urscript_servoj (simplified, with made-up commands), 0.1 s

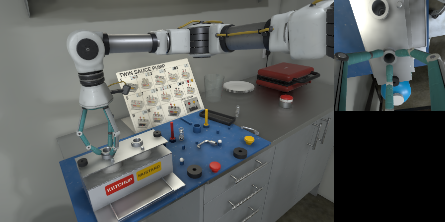R joints 76 55 -72 83 -99 95 124, 568 -321 162, 0 0 -100, 15 99 0, 29, tips 0 -21 199, 17 11 199, -19 11 199. Torso joints 498. Base. Camera 381 203 525, 1 -90 -43, -100 2 -6
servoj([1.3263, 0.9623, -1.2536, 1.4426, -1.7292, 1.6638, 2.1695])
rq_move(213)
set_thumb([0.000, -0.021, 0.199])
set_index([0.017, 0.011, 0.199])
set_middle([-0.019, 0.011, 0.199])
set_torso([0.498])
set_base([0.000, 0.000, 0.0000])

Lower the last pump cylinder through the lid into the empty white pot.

servoj([1.3273, 0.9627, -1.2530, 1.4432, -1.7283, 1.6654, 2.1694])
rq_move(232)
set_thumb([0.000, -0.021, 0.200])
set_index([0.017, 0.011, 0.200])
set_middle([-0.018, 0.011, 0.199])
set_base([0.000, 0.000, 0.0001])
